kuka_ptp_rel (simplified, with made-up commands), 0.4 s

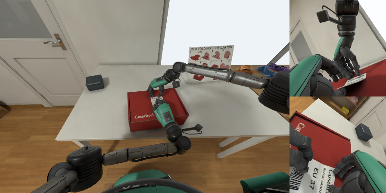R joints 83 50 -93 88 107 -50 -44, 523 -150 909, -1 -3 -100, 31 95 -3, 25, tips 15 27 124, 21 67 125, 4 67 125, -13 68 121, -27 70 110. L joints 39 -7 -90 84 -55 -101 96, 425 -148 926, 79 8 -61, -58 -22 -78, 19, tips 15 -28 124, 24 -62 125, 6 -62 125, -10 -41 64, -22 -39 59. Torso joints 296. Base. Head -9 43. Camera 113 -13 1352, 68 -11 -73, -15 -99 1

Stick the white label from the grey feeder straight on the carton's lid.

R: PTP_REL {A1 0.68, A2 0.50, A3 0.32, A4 0.80, A5 -0.02, A6 -0.82, A7 0.69}
R: GRIP(35.9)
R: SET_thumb({thumb_x 0.1, thumb_y -0.9, thumb_z 1.0})
R: SET_index({index_x 0.1, index_y 1.2, index_z 0.1})
L: PTP_REL {A1 0.51, A2 14.94, A3 3.09, A4 22.59, A5 9.72, A6 7.10, A7 -12.92}
L: GRIP(16.0)
L: SET_thumb({thumb_x 0.0, thumb_y -3.3, thumb_z 0.2})
L: SET_ring({ring_x 0.0, ring_y 1.0, ring_z 1.5})
SET_torso({t1 1.0})
